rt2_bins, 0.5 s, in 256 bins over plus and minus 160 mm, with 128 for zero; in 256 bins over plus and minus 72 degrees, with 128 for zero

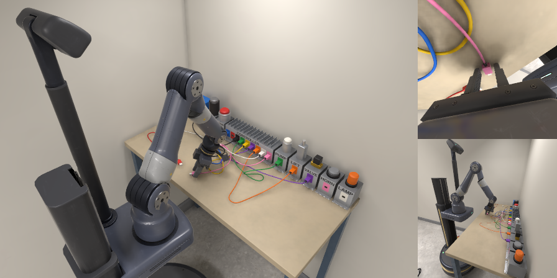R 364 148 18, -35 25 -90, -60 -80 1, 32. Base. Camera -222 -645 939, 52 61 -60, 75 -66 -3

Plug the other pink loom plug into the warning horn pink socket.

0 128 128 128 128 128 128 255 128 128 128
